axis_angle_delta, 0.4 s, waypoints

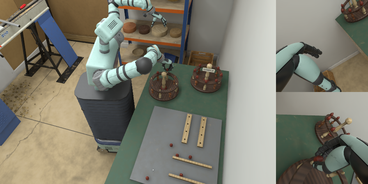R 474 27 1006, 0 0 -100, 99 13 0, 11, tips 13 27 104, 21 50 105, 5 51 105. L 400 371 1147, 0 0 -100, -100 0 0, 81, tips 13 10 103, 18 -89 104, 3 -90 105. Base. Camera 452 -1070 2014, -12 65 -75, 99 10 -8

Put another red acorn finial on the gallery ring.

right position: -0.1 0.0 -0.2; rotation: 0.77 0.53 -0.35 0.2; gripper: 0.0; thumb: 0.1 0.4 -0.1; index: -0.1 -0.2 0.0; middle: 0.0 -0.1 -0.1
left position: 0.1 -0.1 0.0; rotation: 0.45 0.31 0.83 0.2
